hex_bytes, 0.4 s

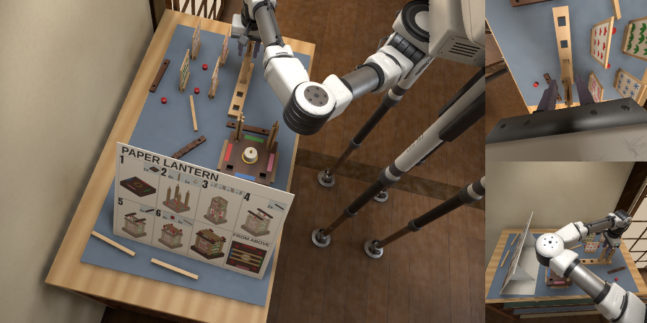R 101 882 795, 0 100 1, -100 0 9, 34. Base. Camera 1852, 9 90 43, 100 -10 0

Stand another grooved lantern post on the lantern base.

7FD80395A7FA814800B0C800800800
